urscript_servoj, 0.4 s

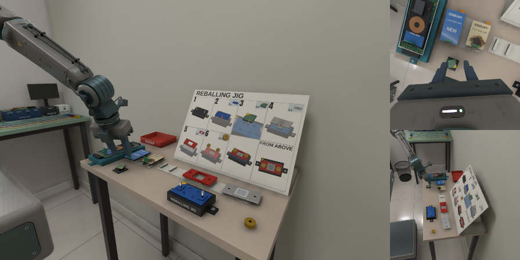R joints -70 59 -65 138 111 51 81, 454 116 871, 32 13 -94, 40 -92 1, 42. Torso joints 564. Base. Camera 104 -419 1118, 80 53 -28, 56 -83 0
servoj([-1.2239, 1.0368, -1.1364, 2.4029, 1.9320, 0.8949, 1.4208])
rq_move(158)
set_torso([0.564])
set_base([0.000, 0.000, 0.0000])

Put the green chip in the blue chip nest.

servoj([-1.2284, 1.0833, -1.0747, 2.3867, 2.0207, 0.8695, 1.4439])
set_base([0.000, 0.000, -0.0001])
